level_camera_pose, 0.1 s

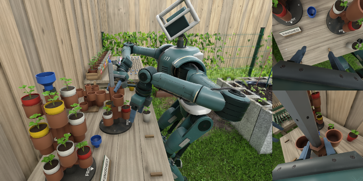R -148 364 826, -39 55 -74, -89 0 46, 40. L -9 399 610, -24 96 12, 46 1 89, 75. Base. Camera 611, -1 41 91, 100 2 0
R463591457461555426411500546040 L498600402476596512546501589075 B500500500

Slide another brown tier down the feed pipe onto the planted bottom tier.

R463600456461555426411500546030
